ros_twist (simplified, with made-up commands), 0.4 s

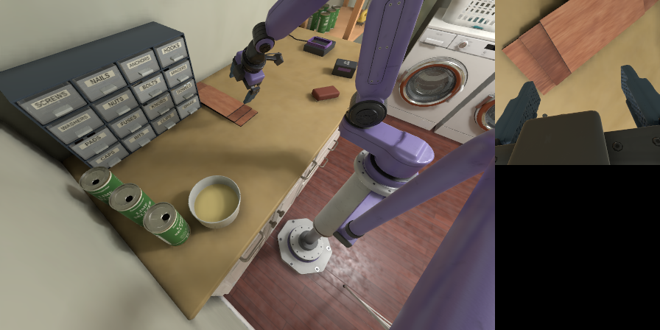R 505 123 131, 51 -6 -86, 85 -11 52, 94. Camera 35 493 501, 44 -38 -82, -65 -76 0

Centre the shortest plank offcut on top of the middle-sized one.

twist: {linear: {x: -0.014, y: -0.001, z: 0.033}, angular: {x: 0.00, y: 0.00, z: 0.00}}
gripper: {position: 0.094}
